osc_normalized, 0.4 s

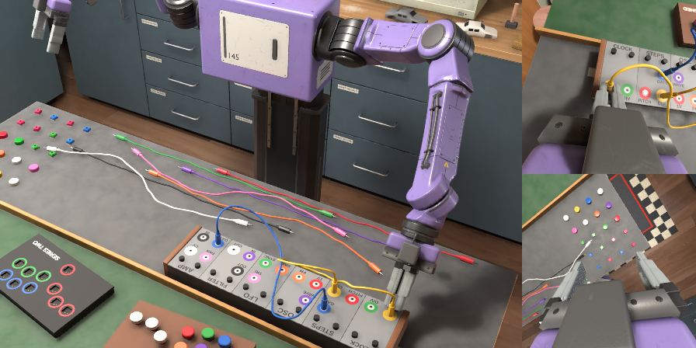R 354 -480 257, 39 -18 -90, -43 -90 0, 94. L 603 559 67, 68 -3 -73, -4 -100 0, 10. Base. Camera 1393 691 972, -70 -37 -62, -46 89 0

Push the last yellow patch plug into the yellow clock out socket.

[0.000, 0.000, 0.000, 0.000, 0.000, 0.000, -1.00, 0.004, 0.004, 0.000, 0.005, 0.004, -0.004, 0.47, 0.000, 0.000, 0.000]
